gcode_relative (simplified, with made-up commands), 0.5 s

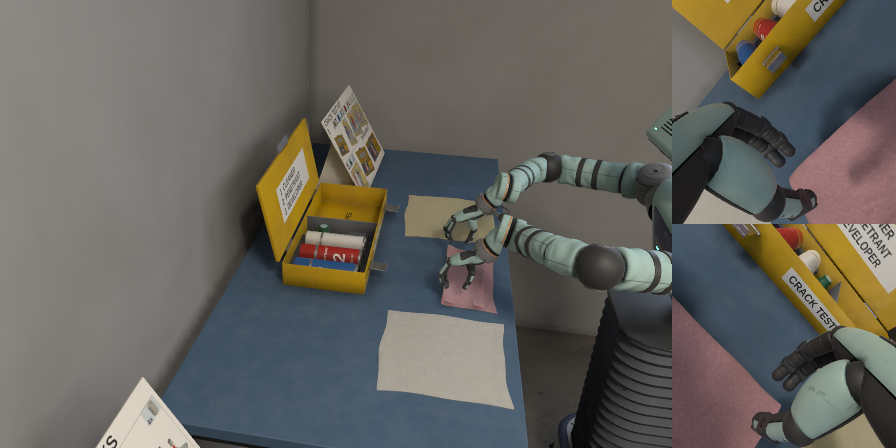R 624 -107 51, 6 0 -100, 100 1 6, 32, tips 13 18 104, 18 62 105, 3 62 105. L 628 116 50, 5 0 -100, -100 -1 -5, 33, tips 12 -17 105, 18 -62 105, 3 -62 105. Base. Camera 696 1449 946, 16 -86 -49, -98 -19 2

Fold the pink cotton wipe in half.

T1 G91 G1 X14.6 Y0.6 Z-25.2 A0.2 B3.0 C0.0 S32.0
T2 G91 G1 X14.9 Y-1.6 Z-25.2 A0.0 B2.9 C0.0 S32.8
